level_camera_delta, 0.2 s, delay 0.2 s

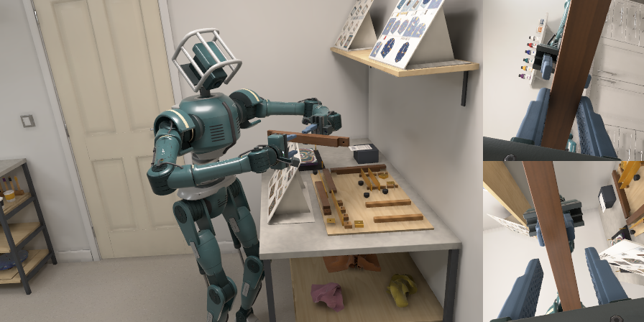R 137 398 1262, 60 5 80, 0 100 -7, 46. L 193 393 1321, -64 2 -76, 1 100 1, 29. Base. Camera 770, -3 33 94, 99 11 0

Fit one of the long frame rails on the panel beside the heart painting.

R504492497508507500500 L499500500500499500490 B500500500
